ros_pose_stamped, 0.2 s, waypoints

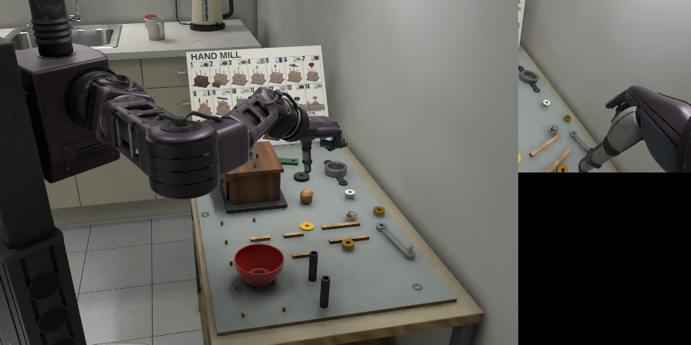R 384 -391 222, 36 -9 -93, 90 -23 37, 59, tips 12 -10 103, 13 85 105, 6 37 63, -9 34 55, -18 33 50. Base. Camera -353 -936 656, 63 63 -46, 70 -71 0
pose: {position: {x: 0.3842, y: -0.3915, z: 0.2219}, orientation: {x: 0.776, y: 0.602, z: 0.117, w: 0.148}}
gripper: {position: 0.0585}
thumb: {thumb_x: 0.0122, thumb_y: -0.0101, thumb_z: 0.1033}
index: {index_x: 0.0128, index_y: 0.0852, index_z: 0.1050}
middle: {middle_x: 0.0056, middle_y: 0.0369, middle_z: 0.0630}
ring: {ring_x: -0.0086, ring_y: 0.0342, ring_z: 0.0550}
little: {little_x: -0.0181, little_y: 0.0327, little_z: 0.0502}
base: {forward: 0.0000, left: 0.0000, turn_left: 0.000}

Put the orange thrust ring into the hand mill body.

pose: {position: {x: 0.3836, y: -0.3917, z: 0.1999}, orientation: {x: 0.776, y: 0.602, z: 0.117, w: 0.149}}
gripper: {position: 0.0587}
thumb: {thumb_x: 0.0123, thumb_y: -0.0102, thumb_z: 0.1036}
index: {index_x: 0.0135, index_y: 0.0891, index_z: 0.1038}
middle: {middle_x: 0.0052, middle_y: 0.0370, middle_z: 0.0634}
ring: {ring_x: -0.0088, ring_y: 0.0343, ring_z: 0.0544}
little: {little_x: -0.0175, little_y: 0.0327, little_z: 0.0494}
base: {forward: 0.0001, left: -0.0001, turn_left: 0.000}
